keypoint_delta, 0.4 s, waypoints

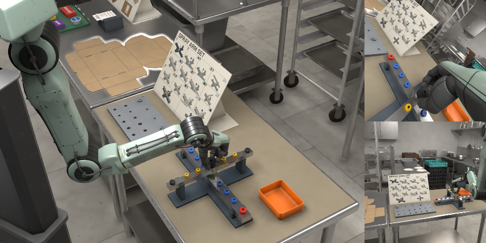R 52 1144 1219, 0 100 0, 59 0 80, 28, tips 18 32 149, 31 79 150, 8 79 149, -13 50 69. Base. Camera 1265, -3 62 78, 100 4 0

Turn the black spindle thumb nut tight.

R500499501499500524503500476t502519495i499491498m500493497r500501498 B500500500
